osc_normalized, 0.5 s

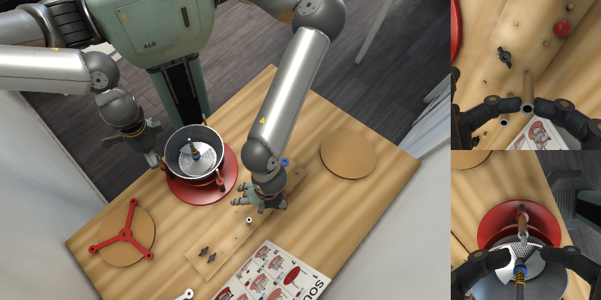R 383 -156 217, -5 -1 -100, -100 -1 5, 29, tips 0 -24 129, 23 99 133, 0 22 131, -23 100 132. L 612 84 101, 0 0 -100, 64 77 0, 9, tips 0 16 129, 23 -79 145, 0 -11 130, -23 -85 142. Base. Camera 766 -39 873, -42 10 -90, 37 93 -7

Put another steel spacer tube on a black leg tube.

[0.001, -0.001, 0.000, 0.000, 0.000, 0.000, 0.55, 0.000, 0.000, 0.000, 0.000, 0.000, 0.000, 0.000, 0.000, 0.000, 0.000, 0.000, 0.000, 0.038, -0.337, 0.368, -0.017, 0.001, 0.335, 1.00, 0.000, 0.000, 0.000, 0.000, 0.000, 0.000, 0.000, 0.000, 0.000, 0.000, 0.000, 0.000, 0.000, 0.000, 0.000]
